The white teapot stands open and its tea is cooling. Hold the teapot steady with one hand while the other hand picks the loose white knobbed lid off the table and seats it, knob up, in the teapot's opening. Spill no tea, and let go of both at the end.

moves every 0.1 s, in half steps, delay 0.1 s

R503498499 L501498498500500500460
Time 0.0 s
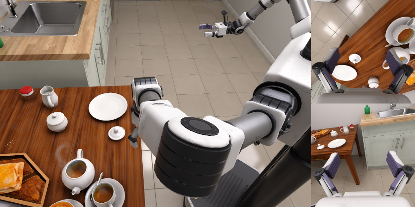C546 R571651542401508486487509599096e664580531 L497656359500600500437500422096e517570290

L499498497499496502460
L497500496498490504461
L494500495497480505500
L487500494496470507500
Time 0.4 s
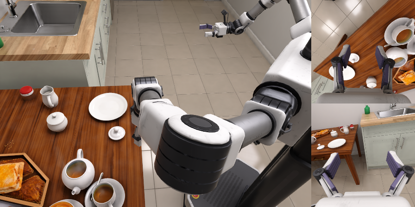C546 R572651542401508486487509599096e664580531 L496656359499600499441498419055e517569290

L483500494496464507500
L480500495497462510500
L482498496497460512500
L483498494497460512500
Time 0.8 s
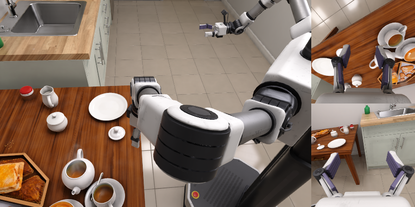C546 R572651542401508486487509599096e664580531 L492657358494600496463494407056e516567293

L482498496497462510500
L482498496499462511500
L482498496500462513500
L482500496500462513500
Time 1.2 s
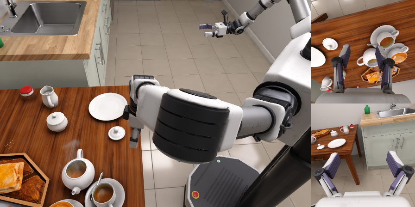C546 R572651542401508486487509599096e664580531 L488657357488599491490490401056e516562297

L481498497500462513500
L480498499500462513500
L482498500502462514500
L482498500504462515500
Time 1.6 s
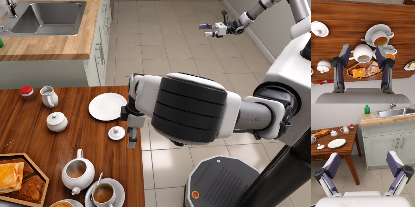C546 R572651542401508486487509599096e664580531 L484657357482598487517490402056e515559302

L483498498504462515500
L483498498505462513500
L482498500506462514500
L483498503506462516500
